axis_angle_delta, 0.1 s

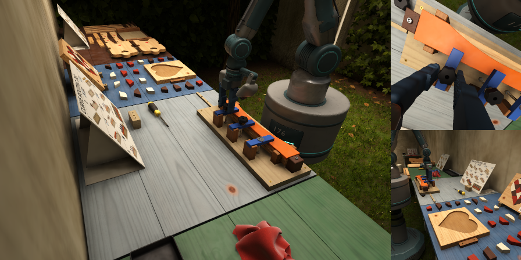R 308 -194 103, -1 0 -100, 21 98 0, 35. Base. Camera 1054 260 597, -62 -53 -58, -66 75 3

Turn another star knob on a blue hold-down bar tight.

position: 0.1 0.0 0.0; rotation: -0.02 -0.03 -1.00 11.8; gripper: 0.0
base: 0.0 0.0 0.0
